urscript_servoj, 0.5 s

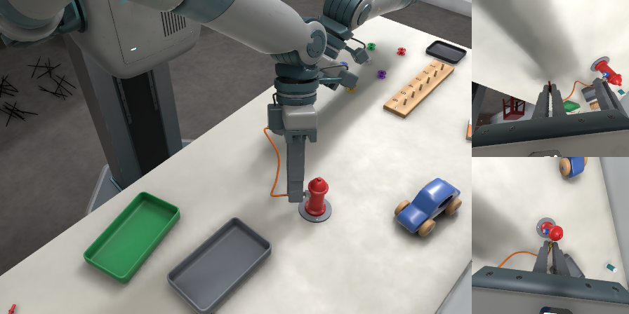R joints 125 3 -129 106 -81 64 40, 594 -36 829, 30 -24 -92, 72 -58 38, 11. L joints 72 47 -69 131 94 -66 -28, 453 57 833, -2 -62 -78, 95 -24 17, 8. Torso joints 526. Camera 917 -412 1429, -55 43 -72, 64 77 -4
servoj([2.1754, 0.0573, -2.2462, 1.8531, -1.4060, 1.1126, 0.6991]) # right
rq_move(233) # right
servoj([1.2620, 0.8271, -1.1964, 2.2863, 1.6348, -1.1525, -0.4805]) # left
rq_move(240) # left
set_torso([0.526])

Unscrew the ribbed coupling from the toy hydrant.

servoj([2.1854, 0.0228, -2.2536, 1.8766, -1.4594, 1.1360, 0.7723]) # right
rq_move(254) # right
servoj([1.2630, 0.8265, -1.1961, 2.2864, 1.6351, -1.1530, -0.4794]) # left
rq_move(255) # left
